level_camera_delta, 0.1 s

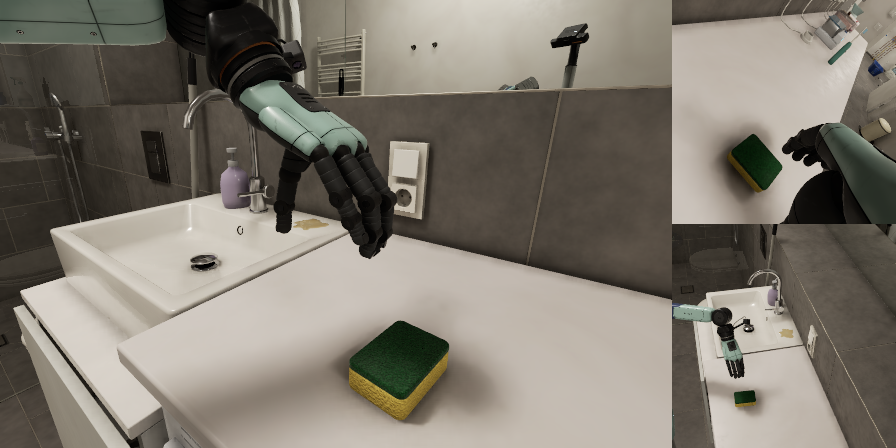R -9 109 311, 0 100 0, 90 0 -44, 88, tips 15 -4 124, 21 99 126, 4 99 125, -12 100 122, -28 99 105. Camera 1171, 0 32 95, 100 0 0

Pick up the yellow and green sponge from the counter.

R545532473499521499501t500500500i500501500m500500500r500500500l500500500
